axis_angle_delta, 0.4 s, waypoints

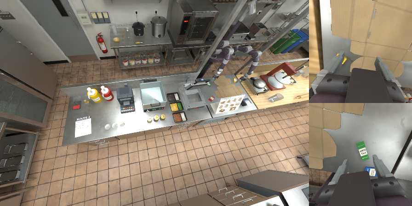R 398 -200 135, 12 3 -99, 38 -92 2, 73. L 511 262 131, 5 -6 -100, 3 -100 6, 94. Base. Camera 1306 -1551 1540, -41 14 -90, 21 98 6

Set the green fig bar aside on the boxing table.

right position: -0.2 -1.0 -6.2; rotation: -0.22 0.58 0.79 10.3; gripper: 6.5
left position: 0.1 0.1 -0.1; rotation: 0.91 -0.41 -0.12 0.4
base: 0.0 0.0 0.0
